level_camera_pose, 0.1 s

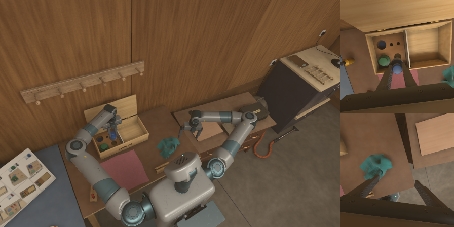R 341 1377 900, 0 100 0, 100 0 8, 128. L -222 1350 856, 1 100 -1, 85 0 52, 32. Base. Camera 1537, 11 77 62, 99 -14 0
R585844475500600500600500508128 L444837464501600499585500552032 B500500500

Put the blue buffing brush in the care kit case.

L427838470500600500585500552022
